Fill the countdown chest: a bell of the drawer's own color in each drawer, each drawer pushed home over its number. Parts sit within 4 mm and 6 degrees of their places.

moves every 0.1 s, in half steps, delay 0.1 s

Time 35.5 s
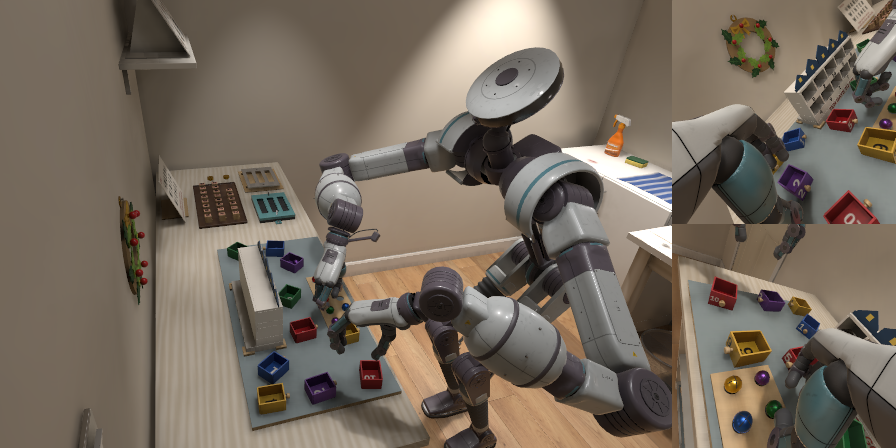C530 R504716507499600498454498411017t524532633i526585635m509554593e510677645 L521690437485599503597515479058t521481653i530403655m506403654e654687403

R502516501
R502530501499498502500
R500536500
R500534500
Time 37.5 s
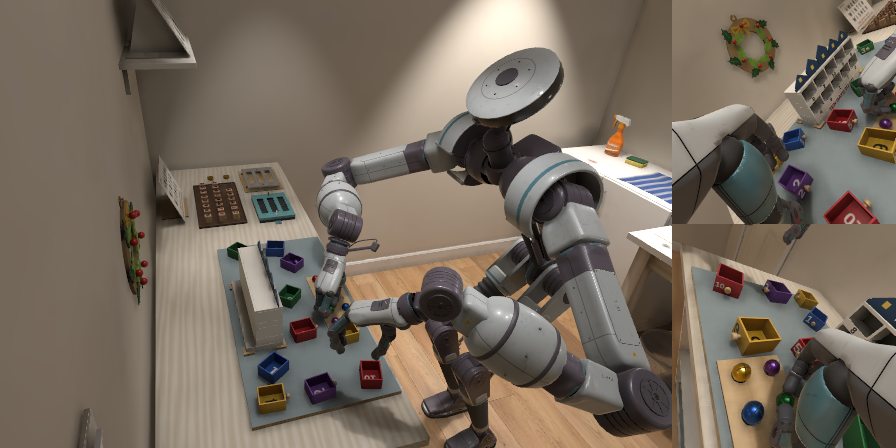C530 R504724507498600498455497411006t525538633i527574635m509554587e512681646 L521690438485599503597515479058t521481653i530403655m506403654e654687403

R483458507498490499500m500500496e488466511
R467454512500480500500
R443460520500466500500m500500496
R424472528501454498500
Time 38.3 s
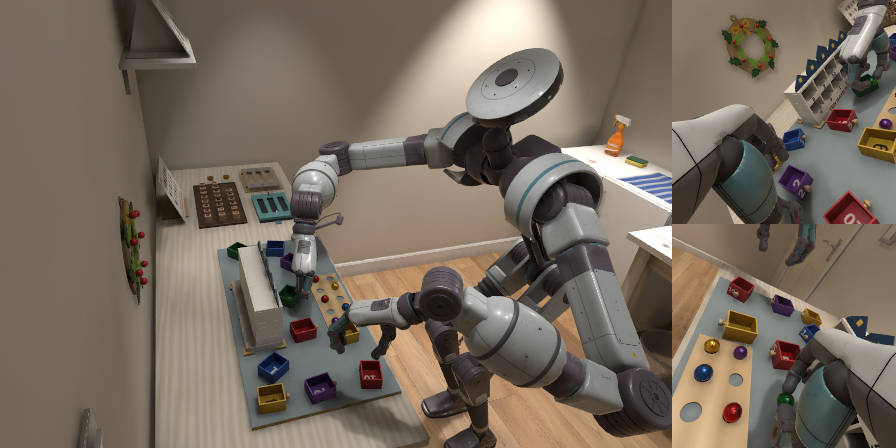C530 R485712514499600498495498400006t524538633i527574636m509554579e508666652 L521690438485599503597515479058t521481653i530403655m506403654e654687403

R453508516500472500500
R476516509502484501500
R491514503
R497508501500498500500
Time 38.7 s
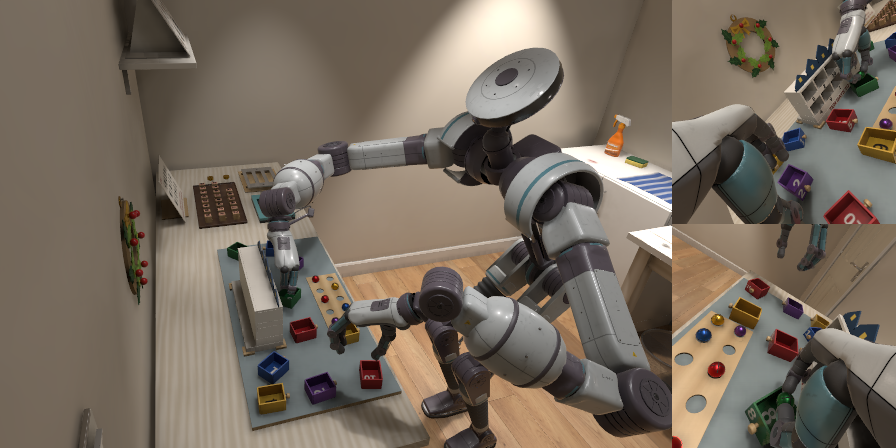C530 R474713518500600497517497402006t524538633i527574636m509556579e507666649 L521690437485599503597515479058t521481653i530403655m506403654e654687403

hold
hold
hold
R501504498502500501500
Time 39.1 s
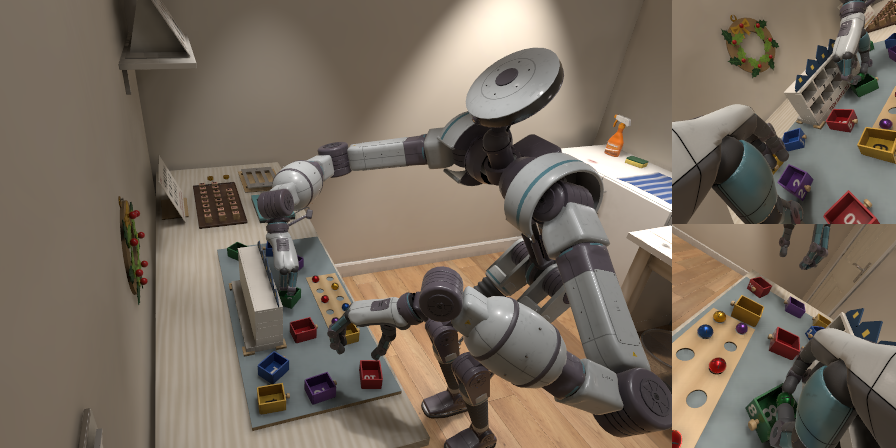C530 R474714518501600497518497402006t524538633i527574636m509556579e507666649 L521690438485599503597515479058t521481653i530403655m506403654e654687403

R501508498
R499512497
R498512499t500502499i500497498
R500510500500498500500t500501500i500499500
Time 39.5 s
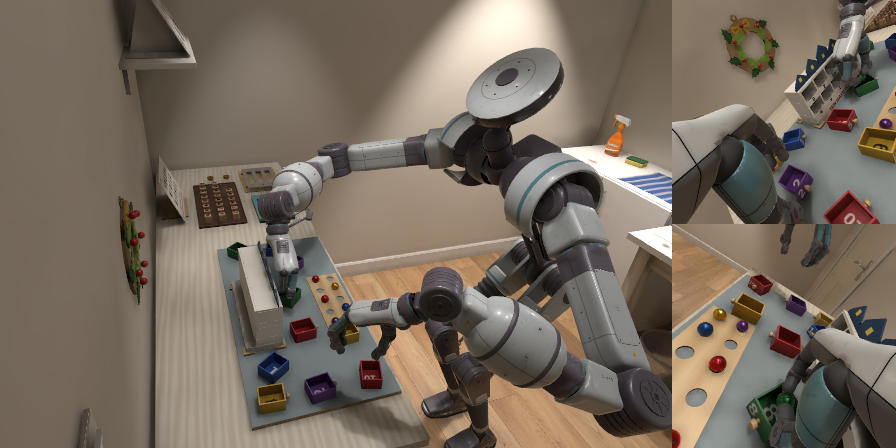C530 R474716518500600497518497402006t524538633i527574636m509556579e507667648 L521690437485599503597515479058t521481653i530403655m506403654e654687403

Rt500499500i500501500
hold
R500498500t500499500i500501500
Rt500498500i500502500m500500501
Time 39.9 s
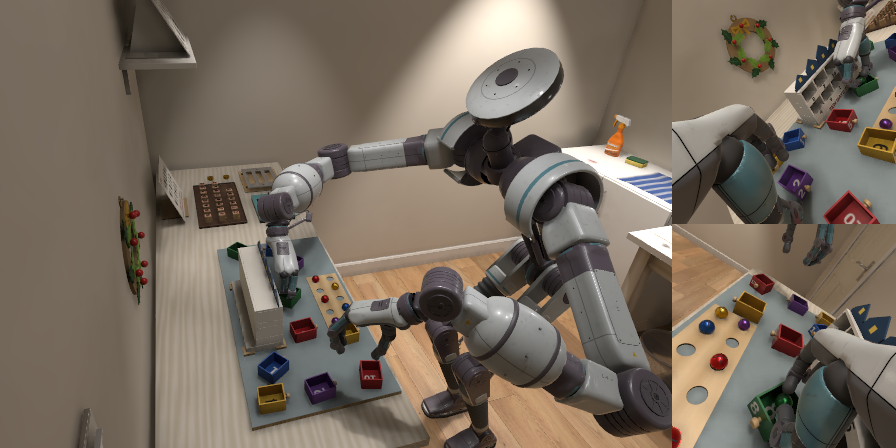C530 R474717518500600497519497402008t524537633i527575636m509556579e507667648 L521690437485599503597515479058t521481653i530403655m506403654e654687403

Rt500495500i499507500m500499506
Rt500493500i499509499m500498509
Rt500495501m500498509
Rt500498501i499504500m500500507
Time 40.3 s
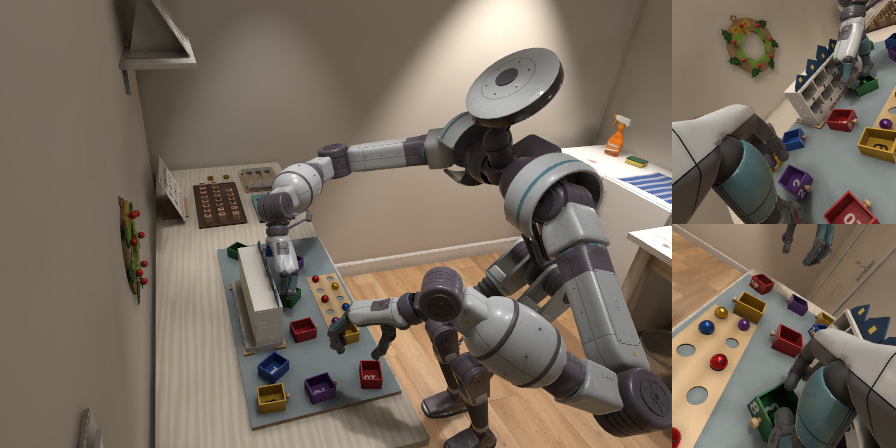C530 R474717518500600498519497402016t524532633i526583635m509554586e507667648 L521690437485599503597515479058t521481653i530403655m506403654e654687403

Rm500501505
Rt500501500
Lt500501500i500498500m500501500
Lt500508502i498490502m500512496
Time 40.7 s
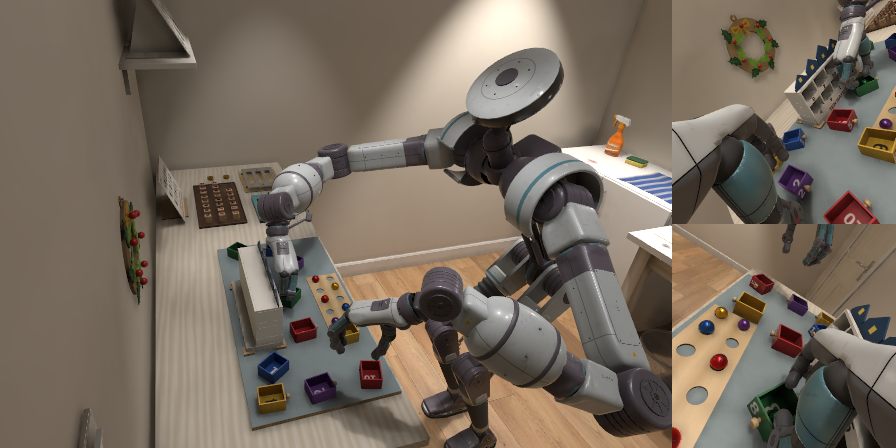C530 R474717518500600498519497402018t524531634i525585635m509555592e507667648 L521690437485599503597515479058t521481653i530403655m506403654e654687403

Lt500519501i495480501m501531476
Lt500527499i493473498m502539453
Lt501523498i494481498m502528448
Lt500516497i496487497m502512465
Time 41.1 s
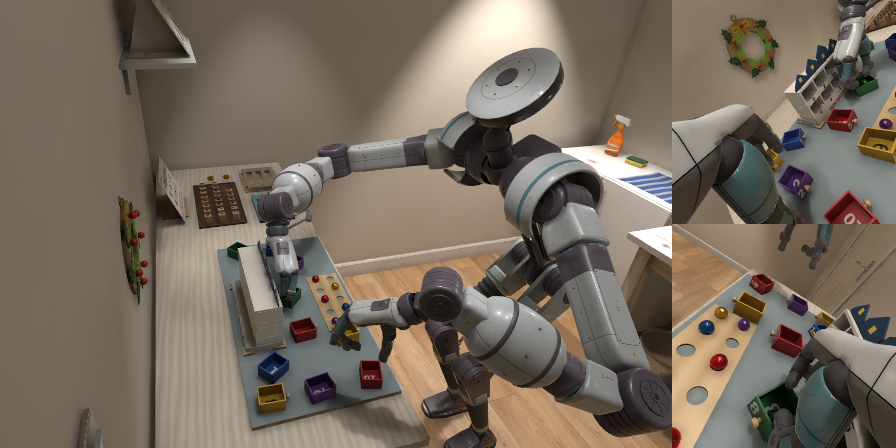C530 R474717518500600498519497402018t524532634i525585635m509555592e507667648 L521690437485599503597515479073t521503654i524379655m507440619e654687403

hold
Lt500502499m500501494
hold
R499492502 L499500502t500492501i500503501
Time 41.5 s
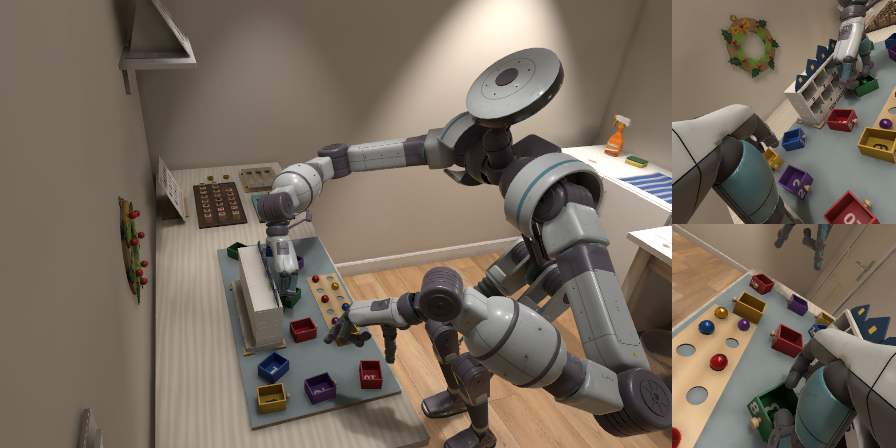C530 R474717518500600498519497402018t524532634i525585635m509555592e507667648 L521690437485599503597515479085t521514652i521370653m509446594e654687403

R499476504500502500500 L501502504t500489502i500507502
R498454520500508500500 L499502508t500487502i500510502
R498436546498516499500e510466554 L500504515501502498500t500488501i500510501
R496428578496526501500e524458588 L500504521t500489500i500510500
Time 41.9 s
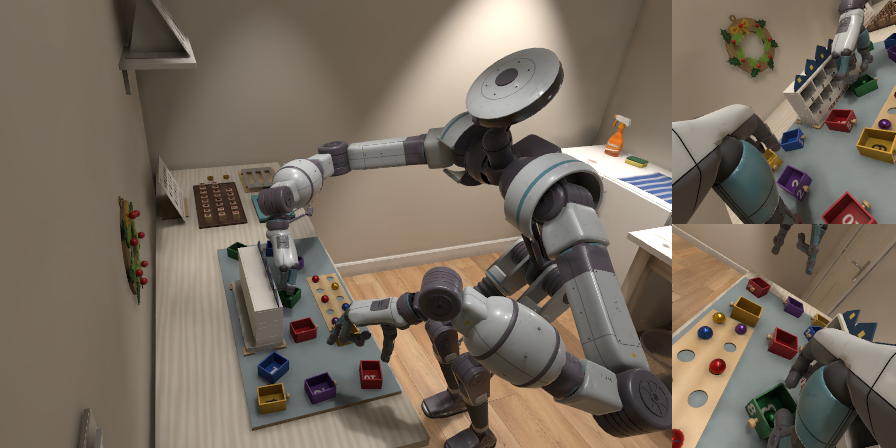C530 R474711520500600498515498401018t524532633i525585635m509555592e507666649 L521691438485599503597515479069t521502654i521379655m508446593e654688403

R492434609494536500500e544460617 L501506530499502497500t500491500i500510500
R492450630494542500500e562464633 L501506536t500492499i500510500
R491464638494546500500e576466636 L499508542499502497500t501491494i500510497
R493474640494548500500e586466631 L497510547499504497500t501490488i500510491
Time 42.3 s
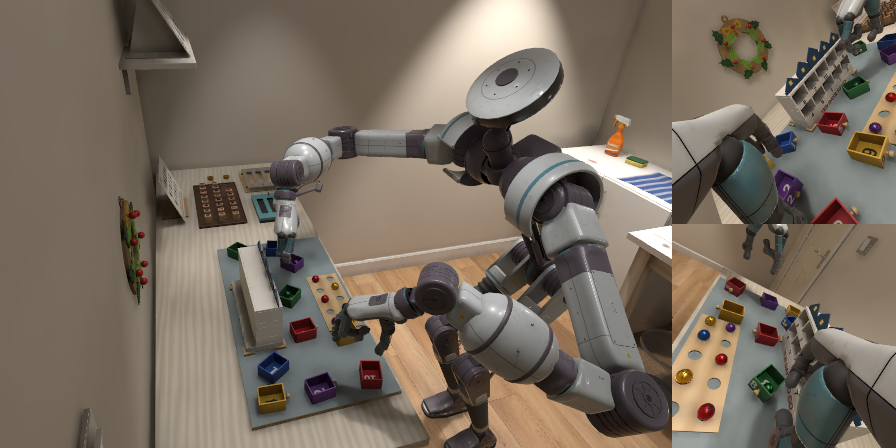C530 R472699542498600494490494401018t524532633i525585635m509555592e515658671 L521692445486599503597514478050t521490653i521392655m508446593e652689404

R493478640494548500500e594462625 L499512550499504496500t502490484i502510486
R492480642494548500500 L501514555499504496500i503509484
R490478642495546503500 L499512556t502494491i503509489
R493482634495544503500 L499512556499504496500t501492495i502509494
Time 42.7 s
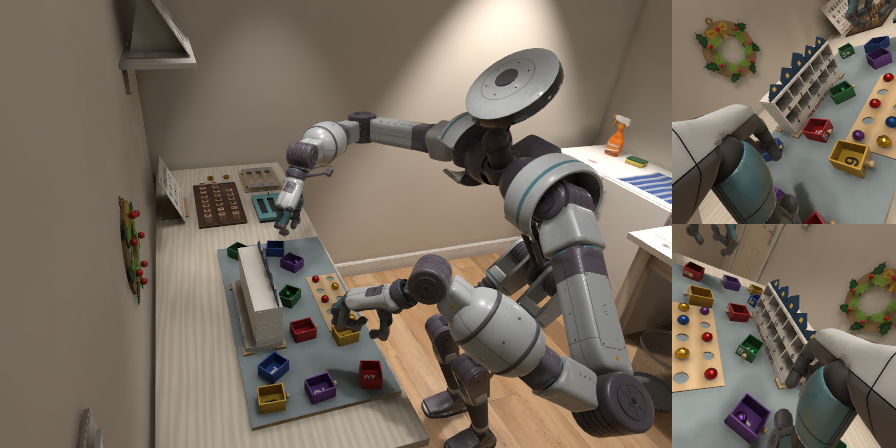C530 R471694570495599490458489410018t524532633i525585635m509555592e534650696 L521695455489599502596512476031t524478637i524407638m508446593e647692405

R493484620497540503500 L499514556499504496500t500495497i500503499
R493488592497532503500 L499514556499504496500i500503500
R494492563499522502500 L499516556499504496500i500503500
R497496535500512500500 L499514556t500499500
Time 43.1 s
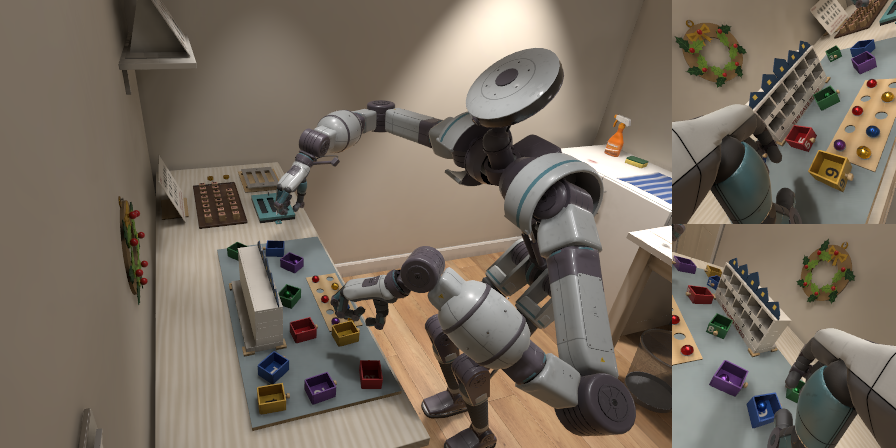C530 R469691592490599489437485424018t524532633i525585635m509555592e553643712 L521697466491600502596509473023t524472633i525413635m508446593e641696408

L497516554499502496500t500496500
L499516554499504497500t500497499i500503499
L499516554499504497500t500499500i500501500
L499518554499504496500
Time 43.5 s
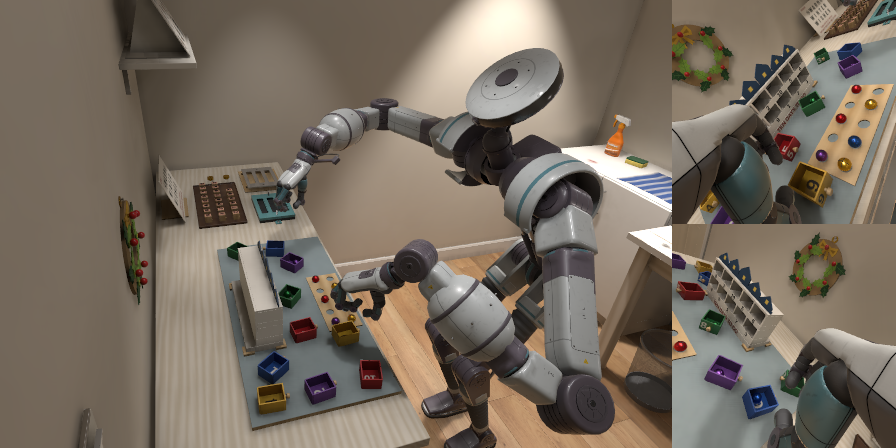C530 R469690595490599489434485426018t524532633i525585635m509555592e556641714 L521701477493600501595507471018t524469633i526416635m508446593e634700412

L499520554499504496500t500499500i500499500
L498522552i500499500
L501528551499502497500t500499500
L500530546499502497500
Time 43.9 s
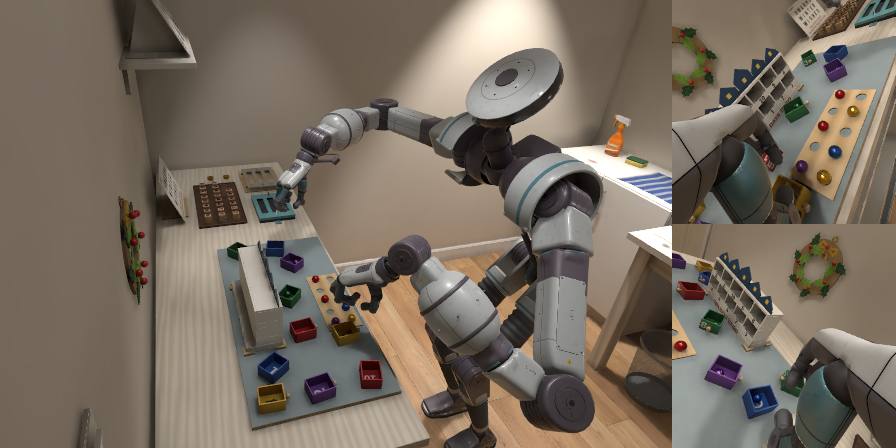C530 R469690595490599489434485426018t524532633i525585635m509555592e556641714 L521705488496600501595504469017t524468633i526416635m508446593e627705416

L500532540499504497500
L498532531
L501532523501502498500
L500528515
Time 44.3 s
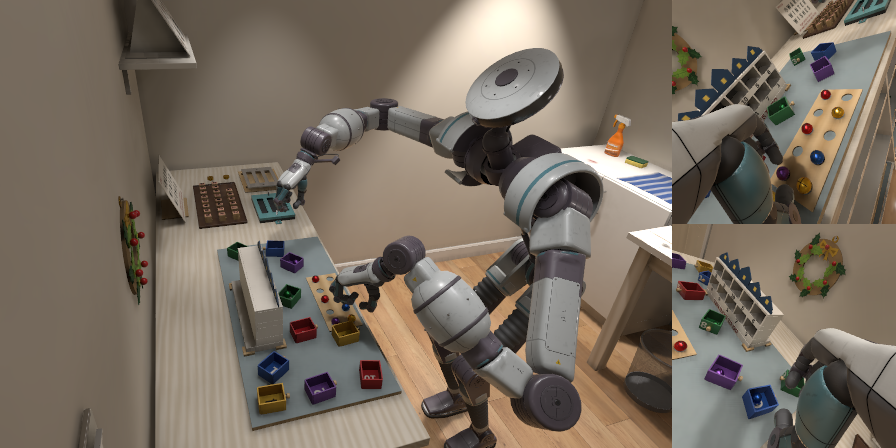C530 R469690595490599489434485426018t524532633i525585635m509555592e556641714 L521711495498600500594502467017t524468633i526415635m508446593e624709420

L502524507
L501516504
L499512502
hold
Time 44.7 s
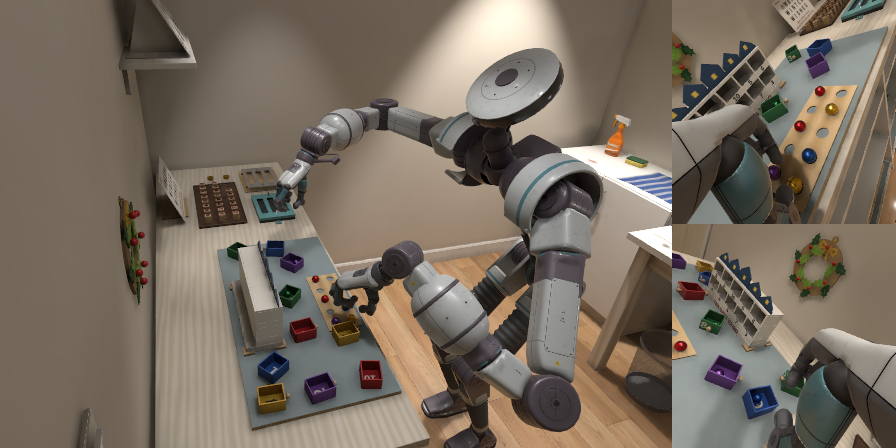C530 R469690595490599489434485426018t524532633i525585635m509555592e556641714 L521715497498600501594502467017t524468633i526415635m508446593e625712422

L500504500
hold
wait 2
L501508498
L501516498
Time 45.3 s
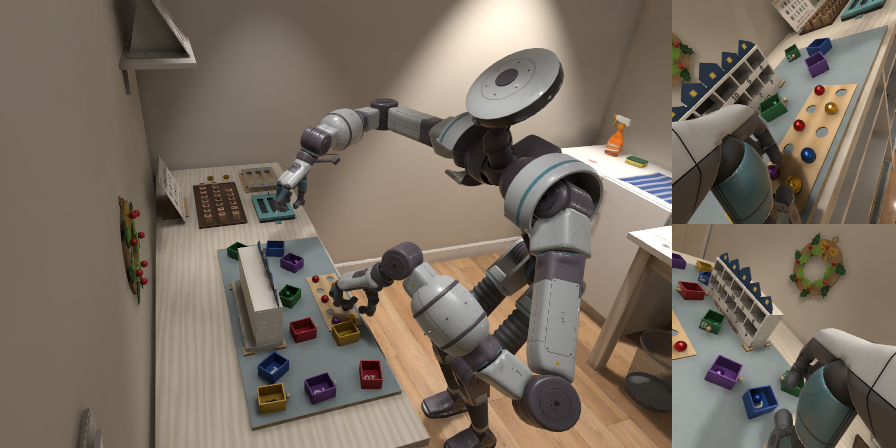C530 R469690595490599489434485426018t524532633i525585635m509555592e556641714 L521716497498600501594502467017t524468633i526415635m508446593e626712422

L500530500
L500536500
L500534500
L501524498499500502500t500498500i500501500
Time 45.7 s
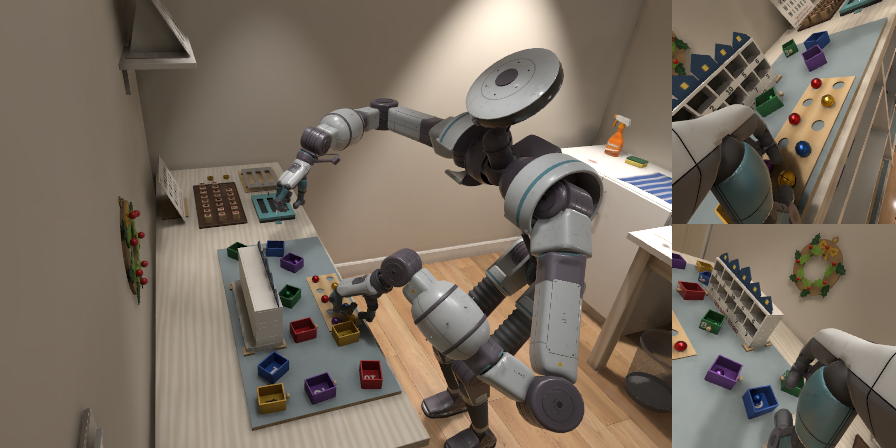C530 R469690595490599489434485426018t524532633i525585635m509555592e556641714 L521722496498600501594502467017t524468633i526415635m508446593e628713423

L500512500t500495500i500505500
hold
Li501505500
Li501505500
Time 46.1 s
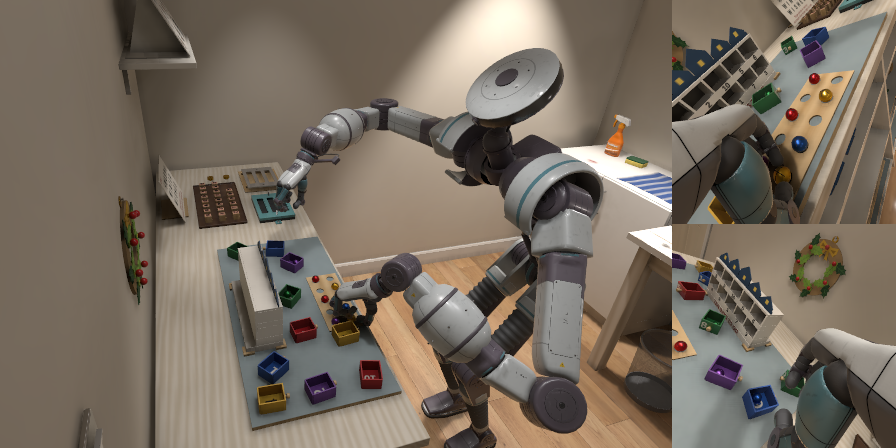C530 R469690595490599489434485426018t524532633i525585635m509555592e556641714 L521725496497600500594503467011t524464633i526420635m508446593e630714423

L500502500t500499500i501505500
Lt500498500i500505500
Lt500497500i500505500
Lt500501500i499500500
Lt500499499i500502499m500500499
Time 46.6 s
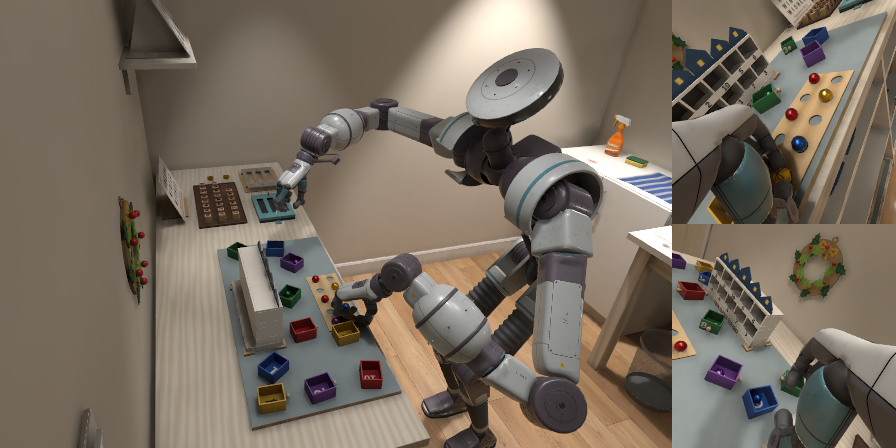C530 R469690595490599489434485426018t524532633i525585635m509555592e556641714 L521725496497600500594503467006t524462633i527425635m508446593e630714423

Lt501497498i501503498m500501496
hold
L500492500t501496499i501504499m500500496
L500478500t500496499m501500496
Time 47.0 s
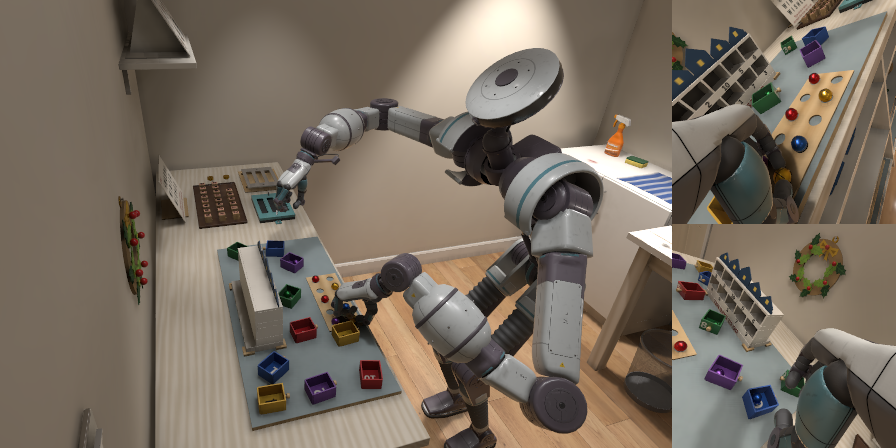C530 R469690595490599489434485426018t524532633i525585635m509555592e556641714 L521725496497600500594503467006t524462633i527426635m508447589e631714423

L497452491m501500496
L493424477i501505498m500500496
L487416462t500496499m500500496
L482434450
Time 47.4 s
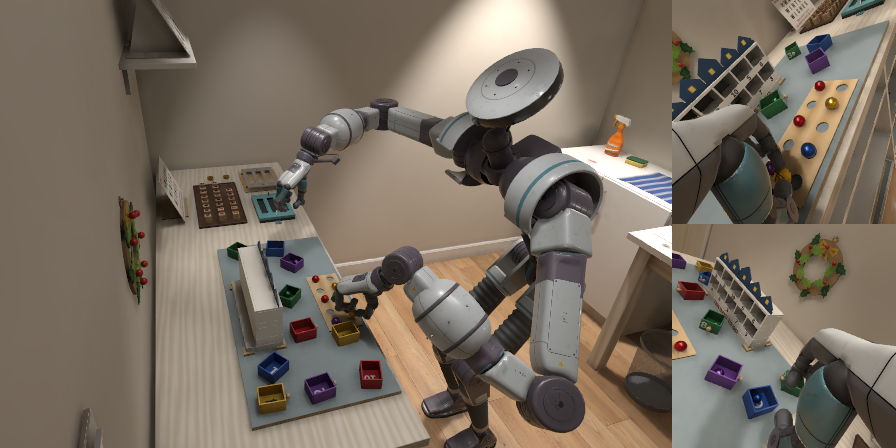C530 R469690595490599489434485426018t524532633i525585635m509555592e556641714 L520716495497600500594503467005t524462633i527426636m509447585e627711421

L481472441i500505498m500500497
L482510439
L484532451m500499498
L490536472
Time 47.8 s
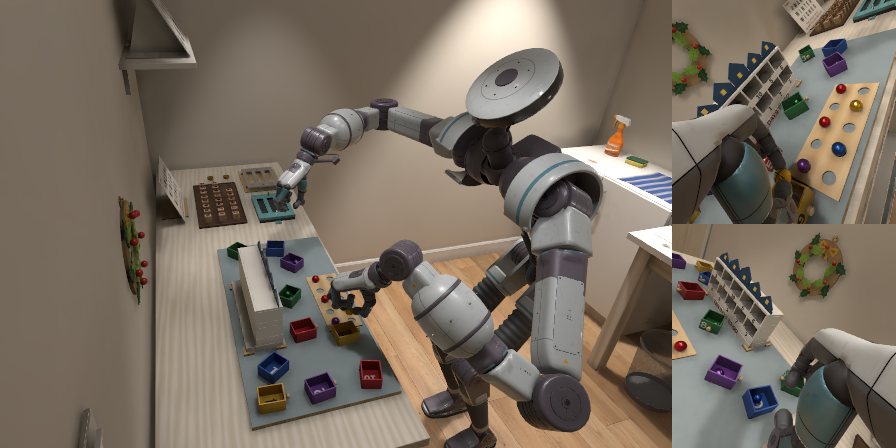C530 R469691595490599489434485426018t524532633i525585635m509555592e556641714 L517708485497600500594503467005t524462633i527426636m509447581e626705416

L496528486
L499516496m500498499
hold
L500502500
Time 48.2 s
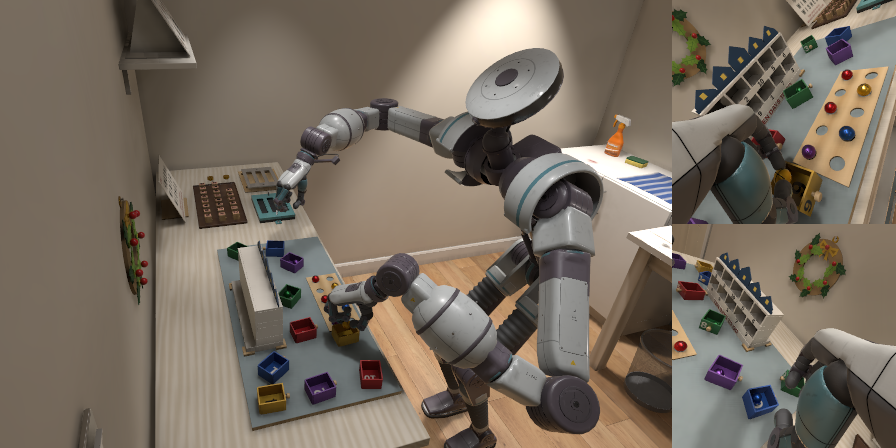C530 R469690595490599489434485426018t524532633i525585635m509555592e556641714 L516714480497600500594503467006t524462633i527426636m509445580e630706416

hold
hold
hold
L498504499
L498508499
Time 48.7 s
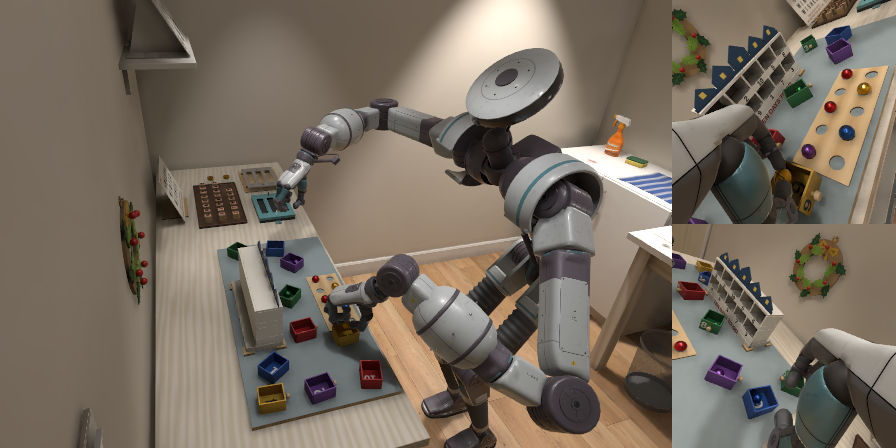C530 R469690595490599489434485426018t524532633i525585635m509555592e556641714 L516715480497600500594503467007t524462633i527426636m509444579e631706416

L498512499
L500512500i501504498
L500508500t500499500i500501500
L500504500t500501500i500499500
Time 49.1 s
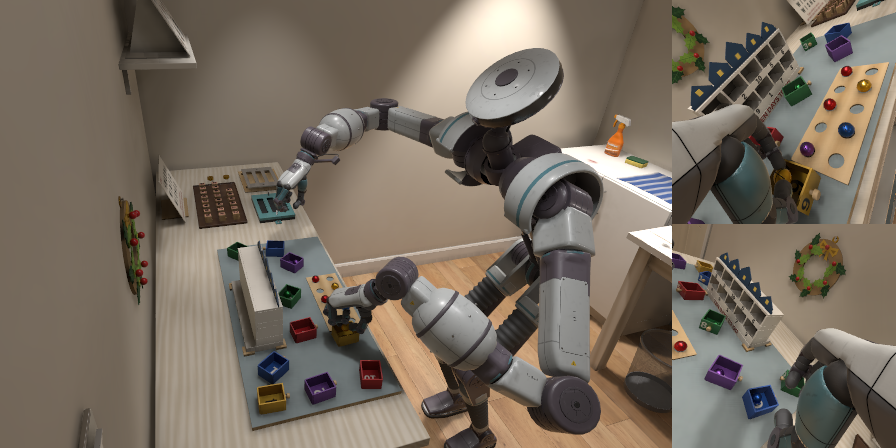C530 R469690595490599489434485426018t524532633i525585635m509555592e556641714 L515717480497600500594503467007t524462633i527426636m509444579e631707416

hold
L500500500501498498500t500501500i500499500
L500498500t500502500i500498500m500500501
L500498500500500500500t500504500i499493500m500501506
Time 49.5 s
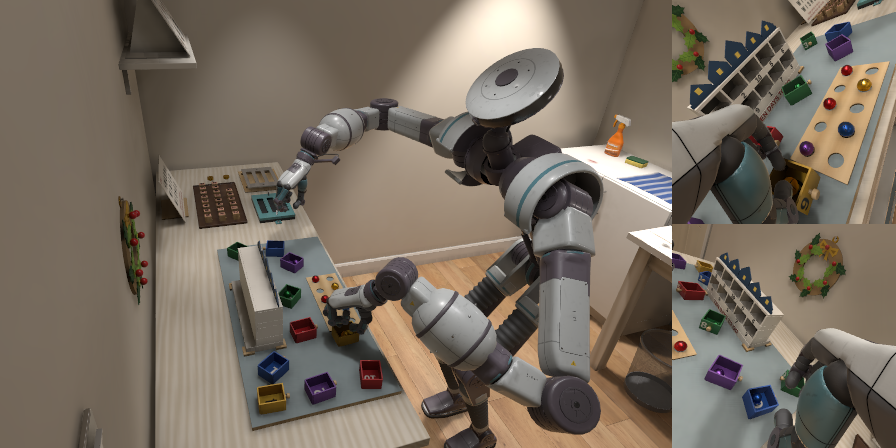C530 R469690595490599489434485426018t524532633i525585635m509555592e556641714 L515717480498600501595502468008t524463633i527425636m509444579e631707417

Lt500507500i499491499m500502509
Lt500505500i499492499m500502509
Lt500502500m500500507
Lm500500505
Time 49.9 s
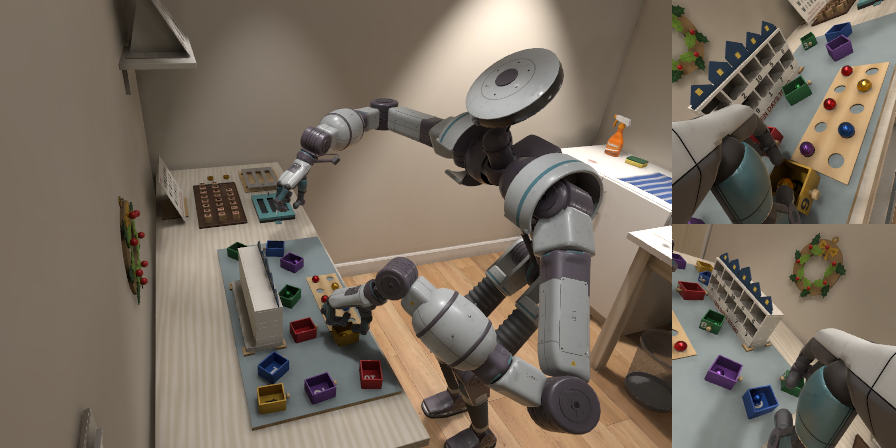C530 R469690595490599489434485426018t524532633i525585635m509555592e556641714 L515717480498600500595502467018t524469633i526416635m509446588e631707417

hold
hold
hold
hold
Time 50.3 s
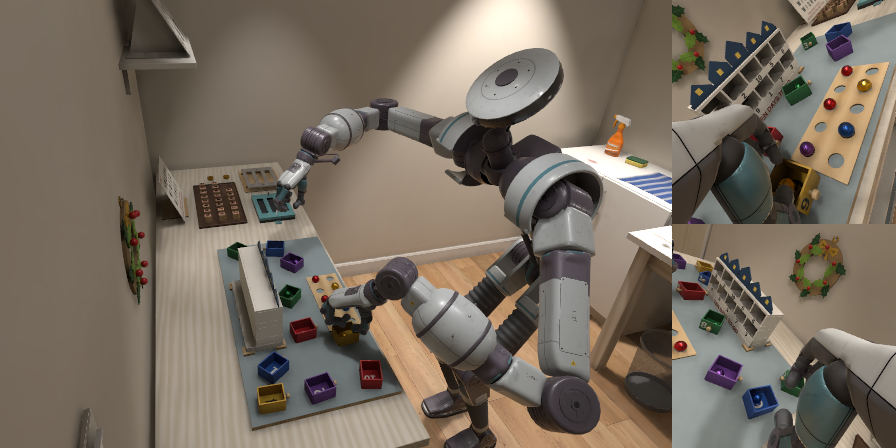C530 R469690595490599489434485426018t524532633i525585635m509555592e556641714 L515717480498600500595502467018t524469633i525415635m509446592e631707417

Lm500500501
hold
hold
hold
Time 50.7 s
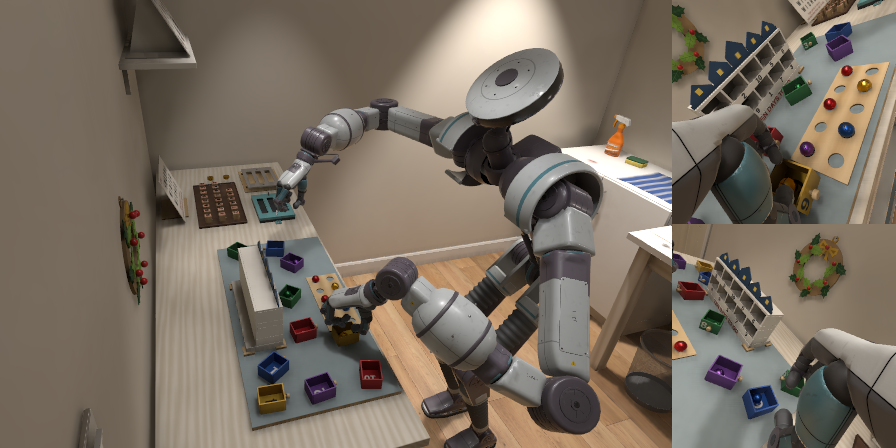C530 R469690595490599489434485426018t524532633i525585635m509555592e556641714 L515717480498600500595502467018t524469633i525415635m509446593e631707417

hold
L500484500
L499466502500498500500
L495448509500492500500
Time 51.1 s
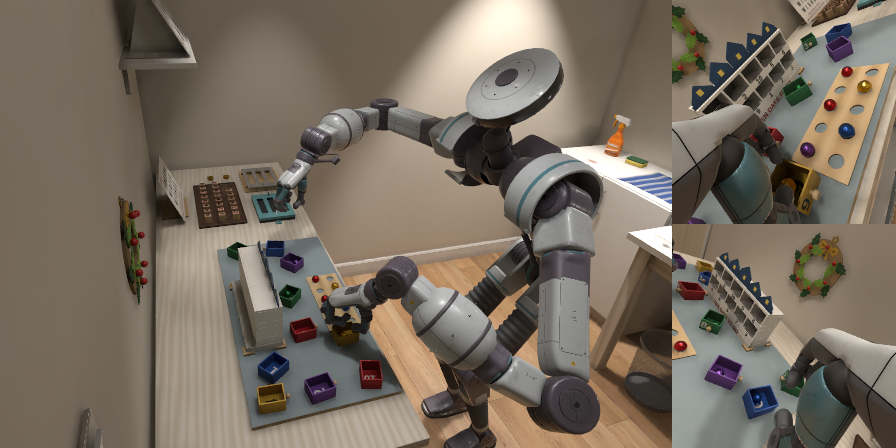C530 R469690595490599489434485426018t524532633i525585635m509555592e556641714 L515715480498600500595502468018t524469633i525415635m509446593e631706416

L492448518500486500500
L486470529498476499500
L483504541498466499500
L478532548500460500500
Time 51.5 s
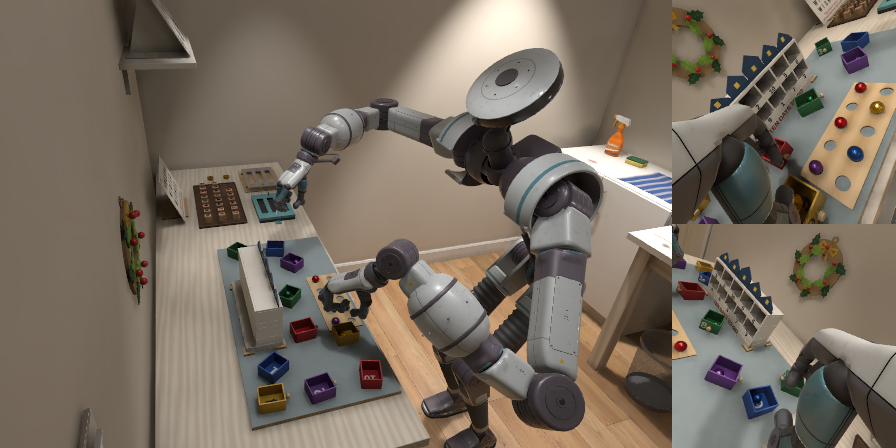C530 R469690595490599489434485426018t524532633i525585635m509555592e556641714 L514707484498600500598502480018t524469633i525415635m509446593e623706418

L480544548500460500500
L486540537500470500500
L493530523497482501500
L495516509497492501500
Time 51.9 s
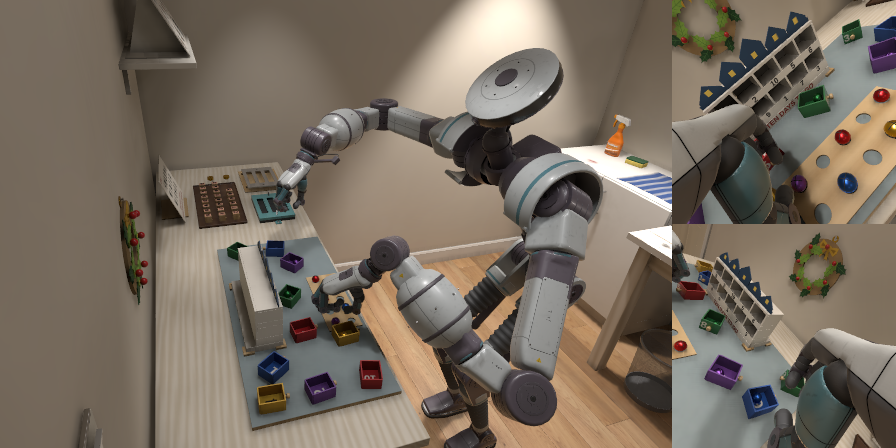C530 R469691595490599489434485426018t524532633i525585635m509555592e556641714 L510715492498600500600502503018t524469633i525415635m509446593e616715428

L499508502
L500504500500498500500
L500502500
hold
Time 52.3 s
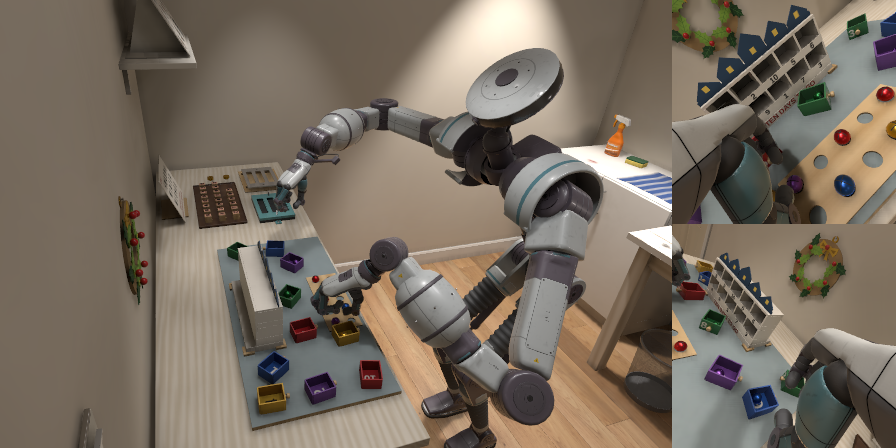C530 R469690595490599489434485426018t524532633i525585635m509555592e556641714 L510717492498600499600502506018t524469633i525415635m509446593e616716430

hold
L499506502
L499516502
L499528502
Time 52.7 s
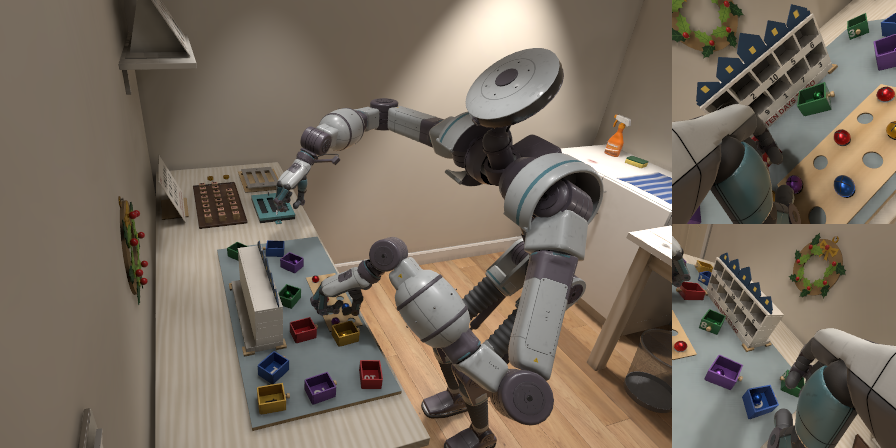C530 R469690595490599489434485426018t524532633i525585635m509555592e556641714 L510717492498600499600502506018t524469633i525415635m509446593e615716430

L500536500
L500532500
L500524500t500498500i500501500
L500512500t500495500i500505500
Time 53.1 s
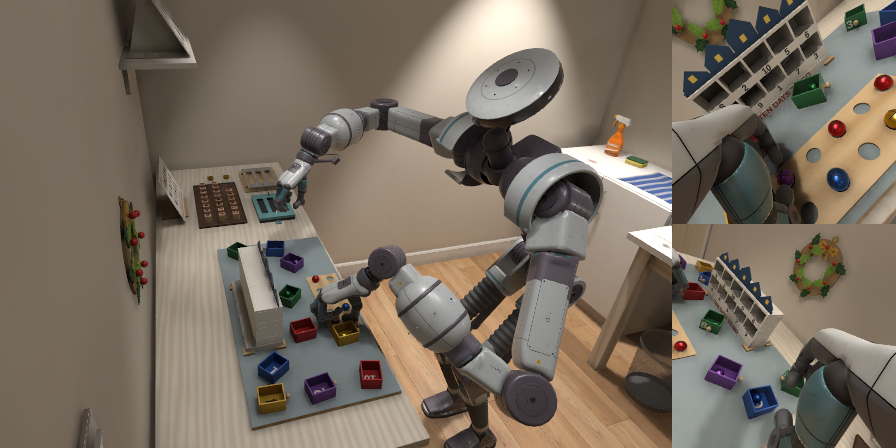C530 R469690595490599489434485426018t524532633i525585635m509555592e556641714 L509723492498600499600502506018t524469633i525415635m509446593e619718431

L500508500
L500502500i500505500
Li500505500
Lt500499500
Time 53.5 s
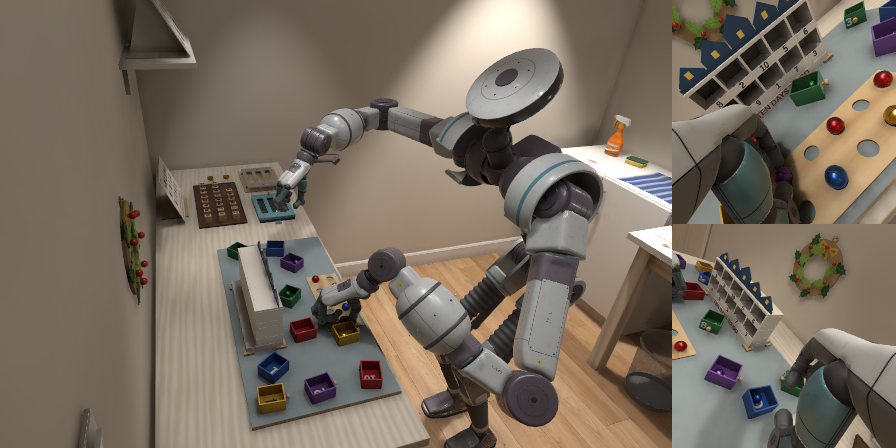C530 R469690595490599489434485426018t524532633i525585635m509555592e556641714 L510725492498600499600502506010t524464633i526420635m509446593e620719431

Lt500498500i500505500
Lt500497500i500505500
Lt501500500i500499500
Lt500500499i500501499m500500499
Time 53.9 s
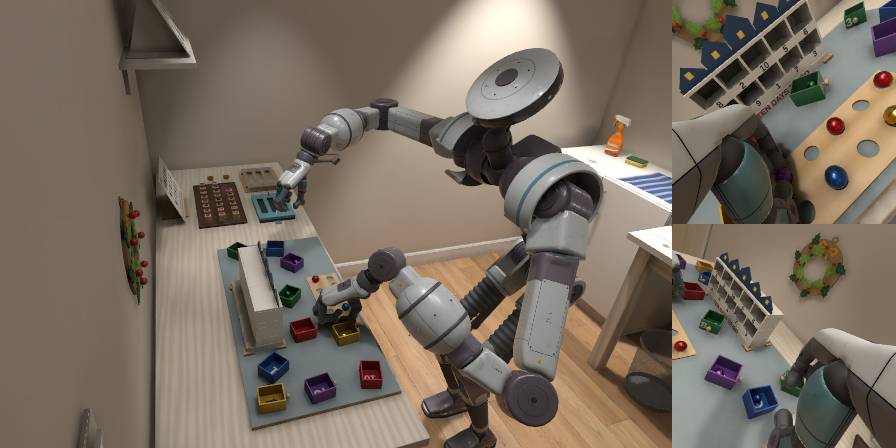C530 R469690595490599489434485426018t524532633i525585635m509555592e556641714 L509725492498600499600502506007t524463634i526425636m509446593e620719431

Lt501498498i501503498m500500496
hold
L501492498t500496499i500504499m500500496
L501476498t500496499m500500496
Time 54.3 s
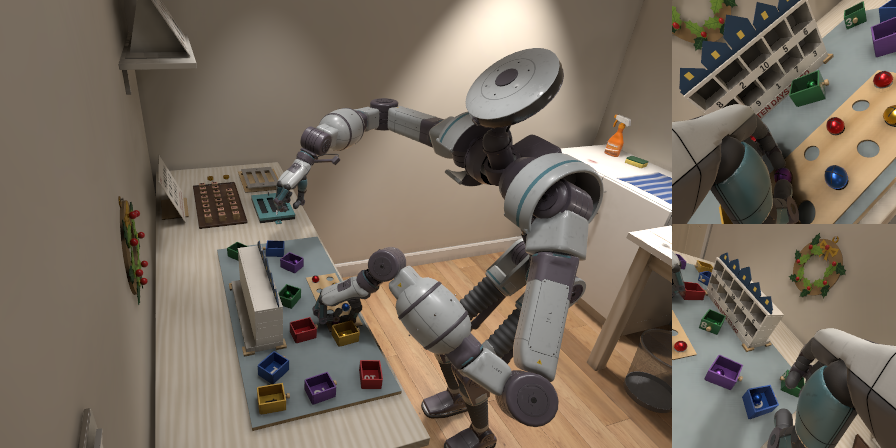C530 R469690595490599489434485426018t524532633i525585635m509555592e556641714 L510725492498600499600502506006t525462632i527426635m509446590e620719431

L498454487i500504499m500500496
L494434473502500501500m500500496
L491434444t501495499m500500496
L488452414m500500496
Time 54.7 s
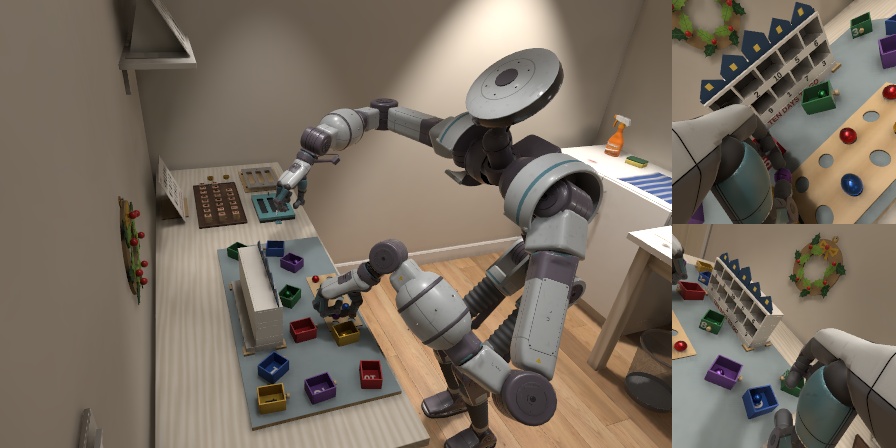C530 R469690595490599489434485426018t524532633i525585635m509555592e556641714 L509715489497600500600503506006t524462633i527426635m509446585e617716429

L482476385
L479494369t500496498m500499497
L478502360
L476504358
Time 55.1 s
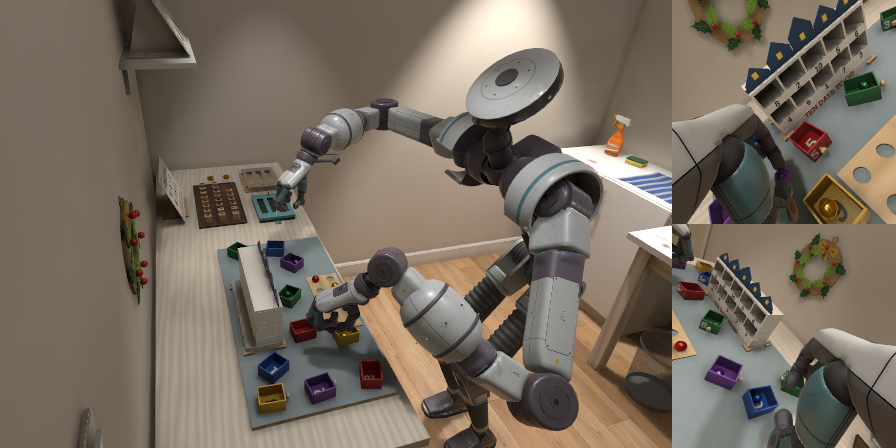C530 R469690595490599489434485426018t524532633i525585635m509555592e556641714 L506710466498600500600502506006t524462633i527426635m509445580e622709420

L477506362m500499498
L480512374499500502500
L486516401
L490520438
